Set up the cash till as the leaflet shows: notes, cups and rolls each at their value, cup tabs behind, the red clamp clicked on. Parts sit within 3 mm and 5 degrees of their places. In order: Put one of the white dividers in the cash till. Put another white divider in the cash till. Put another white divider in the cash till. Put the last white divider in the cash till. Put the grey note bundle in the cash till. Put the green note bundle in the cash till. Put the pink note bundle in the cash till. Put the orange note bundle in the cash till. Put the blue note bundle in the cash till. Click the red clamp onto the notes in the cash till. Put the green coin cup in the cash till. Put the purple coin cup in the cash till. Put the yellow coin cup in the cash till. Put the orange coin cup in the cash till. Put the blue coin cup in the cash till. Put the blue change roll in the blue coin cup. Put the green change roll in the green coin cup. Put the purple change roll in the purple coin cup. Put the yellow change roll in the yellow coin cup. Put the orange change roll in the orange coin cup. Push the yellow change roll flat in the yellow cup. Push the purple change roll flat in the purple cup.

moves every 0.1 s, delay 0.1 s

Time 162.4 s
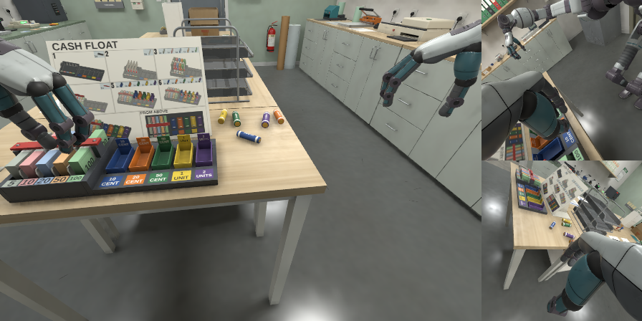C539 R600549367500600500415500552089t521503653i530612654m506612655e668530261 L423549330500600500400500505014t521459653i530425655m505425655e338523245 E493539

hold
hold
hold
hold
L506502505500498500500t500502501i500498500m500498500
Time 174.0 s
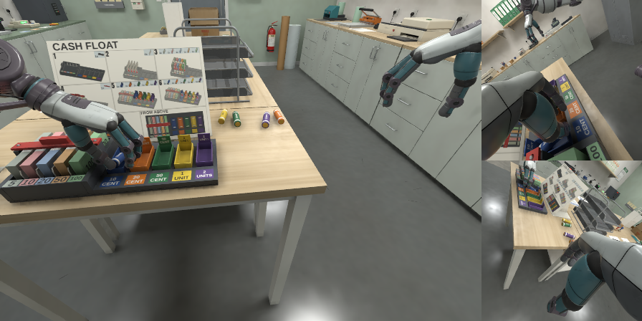C539 R600549367501600500415501552089t521503653i530612654m506612655e668530261 L429577351514599501402514489026t521465653i530419655m506419655e341538255 E493539

L500500501
hold
hold
L502495502500497500500t500501500i499499500m500498500
L505490505500494500500t500505500i499495500m500495500
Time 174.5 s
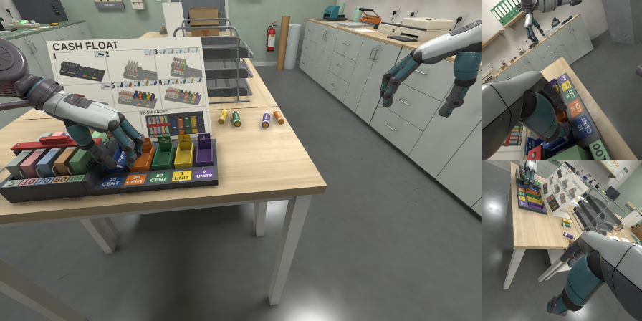C539 R600549367501600500415501552089t521503653i530612654m506612655e668530261 L429577352514599501402514489026t521465653i530419655m506419655e341538256 E493539

L511485511499486500500
L518482516499477500500i500497500e502486503
L523482521499471501500e503482505
L526484523499468500500e504482507
L526487524499467500500e506481510
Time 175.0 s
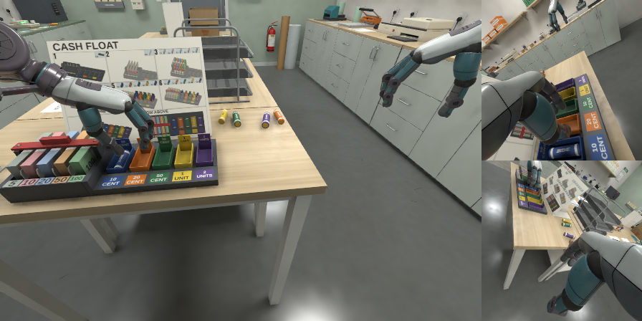C539 R600549367501600500415501552089t521503653i530612654m506612655e668530261 L436569359512599503410512458035t521470653i530414655m506414655e342533258 E493539

L525487524500467500500e510477515
L525487524500467500500
L525488523500467499500
Re500499500 L526487524500467499500e521485530
L527487526499466500500e528484538
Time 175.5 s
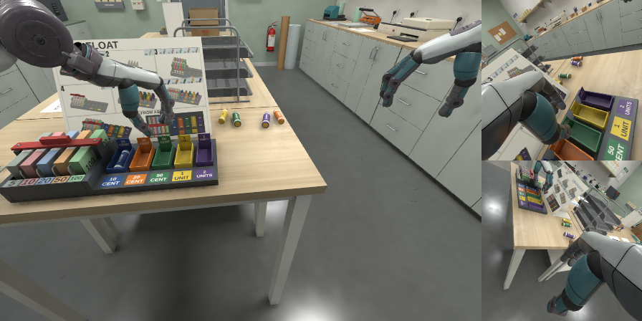C539 R600549367501600500415501552089t521503653i530612654m506612655e668530261 L450563372509599506450510414035t521470653i530414655m506414655e349522267 E493539

L529487528499463500500e537478544
L531486530500461500500e547472548
L532485531500459500500e556473551
L533484532500458500500e563473550
L533484532500458500500e570476548
